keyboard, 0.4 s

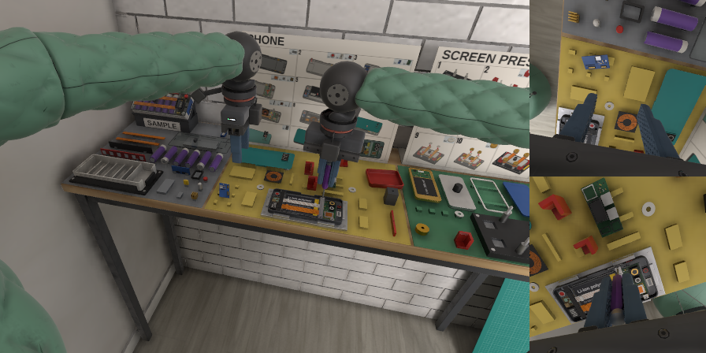R 147 419 532, -1 100 -1, 93 0 -36, 13. L -44 391 595, 0 100 0, 21 0 98, 51. Camera 488, 2 62 79, 100 -3 0

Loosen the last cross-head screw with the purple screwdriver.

R> a1 q47 x12
